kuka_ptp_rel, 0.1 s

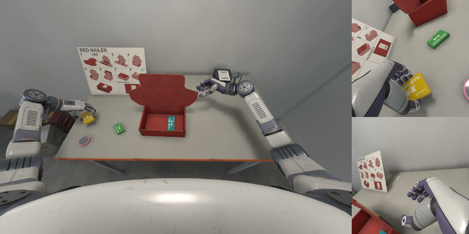R joints 30 35 -25 87 89 -52 20, 614 -136 941, -11 86 -50, 99 14 1, 45, tips 15 17 124, 21 77 126, 4 77 126, -13 78 121, -28 80 109. L joints 24 48 3 61 78 -89 -80, 512 522 832, 1 0 -100, -52 85 0, 49, tips 16 -13 124, 21 -78 125, 4 -78 125, -13 -77 122, -27 -75 109. Torso joints 707. Base. Head 0 56. Camera 121 0 1406, 56 0 -83, 0 -100 0

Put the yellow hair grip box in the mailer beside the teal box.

R: GRIP(45.5)
L: PTP_REL {A1 0.07, A2 0.16, A3 0.09, A4 0.35, A5 0.09, A6 -0.28, A7 0.36}
L: GRIP(34.5)
